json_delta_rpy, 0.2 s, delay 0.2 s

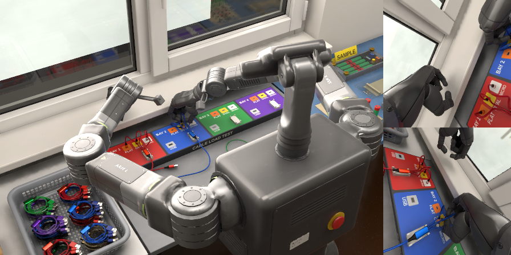R 624 -89 47, 5 4 -100, 77 63 6, 0, tips 16 36 106, 19 54 108, 7 45 63, -10 43 56, -22 42 51. L 686 102 120, 20 23 -95, -87 49 -6, 5, tips 17 -32 106, 18 -61 108, 7 -43 74, -10 -40 66, -21 -39 59. Base. Camera -482 551 1160, 64 -39 -67, -52 -85 0

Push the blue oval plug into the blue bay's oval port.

{"right": {"position": {"x": 0.3, "y": -0.3, "z": -0.3}, "rotation": {"roll": 0.7, "pitch": -0.4, "yaw": -5.1}, "thumb": {"thumb_x": -0.1, "thumb_y": -2.0, "thumb_z": 1.1}, "index": {"index_x": -0.3, "index_y": 1.9, "index_z": 1.7}, "ring": {"ring_x": 0.0, "ring_y": 0.5, "ring_z": -1.0}}}
